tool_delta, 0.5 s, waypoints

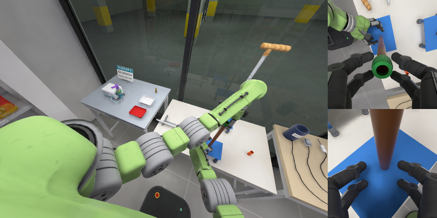R 338 843 357, 63 74 23, 35 0 -94, 51, tips 19 -34 147, 18 33 147, -18 35 147, -18 -35 147. L 368 536 363, 2 100 2, 67 -2 75, 29, tips 18 22 146, 18 -22 146, -18 -22 146, -18 22 146. Base. Camera 1664, 0 75 66, 100 0 0

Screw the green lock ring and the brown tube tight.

R494505507499500500501t500500500i500500500m500503501r500500500 L500501501500503362501t500501500i500500500m500500500r500500500 B500500500
